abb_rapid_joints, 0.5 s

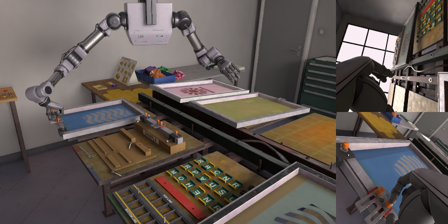R joints -1 51 60 71 -105 -154, 210 -611 54, -1 0 -100, -64 77 1, 7, tips 15 30 109, 22 61 108, 5 43 74, -11 40 66, -27 37 59. L joints -24 35 132 -11 -51 4, 427 413 282, 42 53 -74, -90 36 -26, 96, tips 15 12 123, 26 -105 124, 5 -106 125, -16 -106 122, -40 -102 103. Torso joints 707. Base. Camera 1779 -321 668, -90 23 -36, 25 97 0
T_ROB_R: MoveAbsJ [-0.5,50.7,59.9,71.0,-105.0,-154.5], vmax, fine, tool0;
T_ROB_R: g_MoveTo 6.7;
T_ROB_R: Set_thumb [15.3,30.4,108.5];
T_ROB_R: Set_index [22.2,61.1,107.8];
T_ROB_R: Set_middle [5.0,43.2,74.2];
T_ROB_R: Set_ring [-11.3,39.8,65.9];
T_ROB_R: Set_little [-27.0,37.4,59.2];
T_ROB_L: MoveAbsJ [-23.9,35.0,132.2,-10.6,-51.4,3.7], vmax, fine, tool0;
T_ROB_L: g_MoveTo 96.0;
T_ROB_L: Set_thumb [15.0,12.0,123.1];
T_ROB_L: Set_index [25.9,-105.4,124.4];
T_ROB_L: Set_middle [5.0,-106.2,125.3];
T_ROB_L: Set_ring [-16.1,-106.3,121.7];
T_ROB_L: Set_little [-39.7,-102.0,103.2];
Set_torso [707.0];
Set_base [0.0,0.0,0.0];

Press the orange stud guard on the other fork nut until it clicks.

T_ROB_R: MoveAbsJ [-0.1,49.4,58.9,69.6,-104.1,-155.2], vmax, fine, tool0;
T_ROB_R: Set_thumb [15.4,29.7,108.5];
T_ROB_R: Set_index [22.2,61.9,111.6];
T_ROB_R: Set_middle [5.0,43.2,74.3];
T_ROB_R: Set_ring [-11.3,39.8,66.0];
T_ROB_R: Set_little [-27.4,37.8,58.8];
T_ROB_L: MoveAbsJ [-24.0,35.6,132.2,-10.6,-51.4,4.4], vmax, fine, tool0;
Set_base [0.1,0.0,0.0];
